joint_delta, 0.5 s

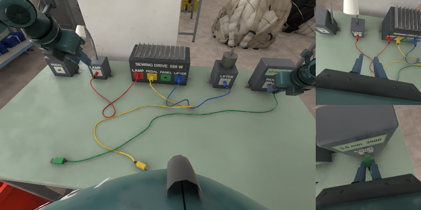R joints 67 59 -70 83 66 -60 25, 605 -390 867, 50 0 -86, 1 -100 0, 16. L joints 77 68 -62 115 74 -82 37, 500 299 1012, 51 -7 -86, -13 -99 0, 30. Torso joints 349. Base. Head 7 48. Camera 107 10 1275, 66 8 -74, 12 -99 0

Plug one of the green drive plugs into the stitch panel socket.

R509473502460501496487484 L500499500498500500499500 B500500500
